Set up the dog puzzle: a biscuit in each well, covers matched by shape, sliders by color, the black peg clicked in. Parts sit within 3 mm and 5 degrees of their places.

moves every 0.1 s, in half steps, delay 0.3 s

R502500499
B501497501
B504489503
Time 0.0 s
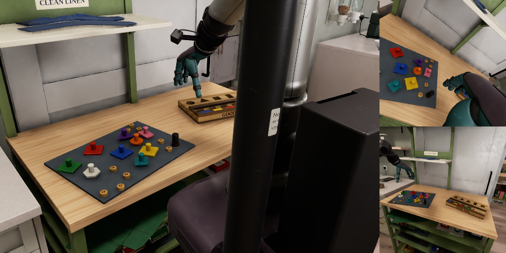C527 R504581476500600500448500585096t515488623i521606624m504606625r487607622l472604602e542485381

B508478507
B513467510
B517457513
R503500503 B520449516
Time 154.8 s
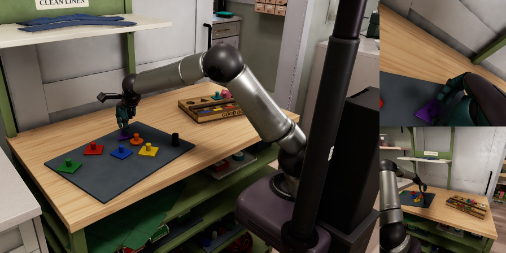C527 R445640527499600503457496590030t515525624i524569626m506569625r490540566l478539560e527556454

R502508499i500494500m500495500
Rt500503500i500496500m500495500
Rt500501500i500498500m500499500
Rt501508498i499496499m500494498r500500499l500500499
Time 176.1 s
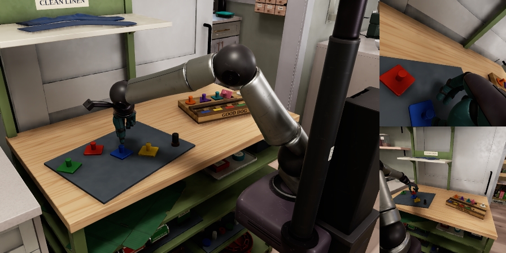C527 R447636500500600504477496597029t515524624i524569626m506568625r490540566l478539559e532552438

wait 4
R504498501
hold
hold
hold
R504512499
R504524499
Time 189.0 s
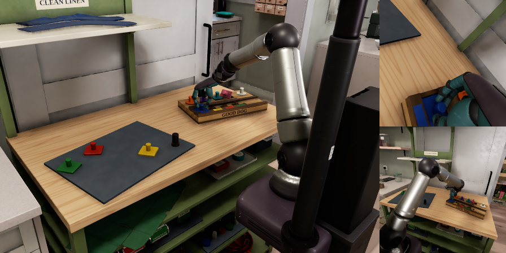C527 R520639580498600500407498537019t515530624i524564626m506564625r490540566l479539560e575550498

R416484404500518500500
R405490390502524499500
R403494382502526499500
R405496380502526499500
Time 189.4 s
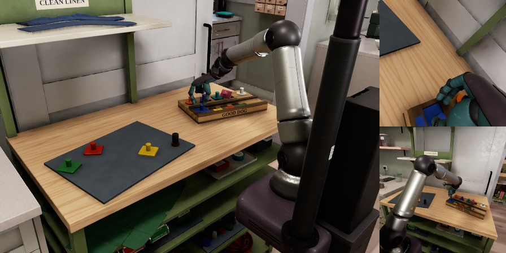C527 R517633577497600500408498539029t515525624i524569626m506569625r490540566l479539560e573546492

R408498377501526502500
R413498373501526502500
R418498370501526502500
R423498366501526502500
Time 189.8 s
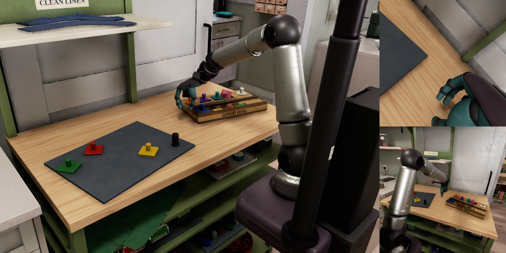C527 R501632558498600501414498552029t515525624i524569626m506569625r490540566l479539560e569541479

R428498367501526502500
R432498366501526502500
R435500365500526500500
R440502367500526500500
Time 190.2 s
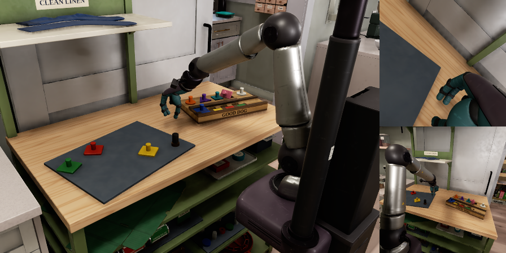C527 R487632539498600501422497563029t515525624i524569626m506569625r490540566l479539560e564538466

R447510374500524500500
R456518392502520501500e474508441
R469528424501514502500e473510458
R482530453501508502500e476510474
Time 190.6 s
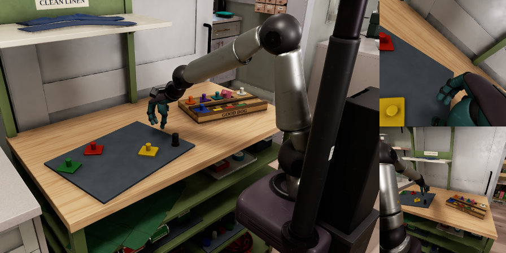C527 R477632518498600502432497573029t515525624i524569626m506569625r490540566l479539560e560537452

R494524479
hold
hold
hold
